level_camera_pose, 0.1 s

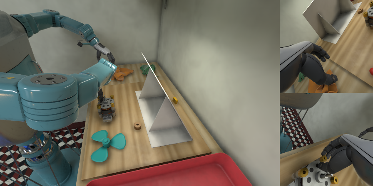R -205 434 546, 0 100 0, -61 0 79, 21, tips 15 29 124, 24 64 125, 6 65 125. L -221 380 826, 0 100 0, -98 0 20, 53, tips 15 -13 124, 24 -80 125, 6 -81 125. Base. Camera 547, 0 60 80, 100 -1 0
R449609387500600500439500579021t500500500i500500500m500500500 L445595457500600500402500520053t500500500i500500500m500500500 B500500500

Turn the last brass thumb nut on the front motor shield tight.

R448608387500600500412500547021 Lm500501500
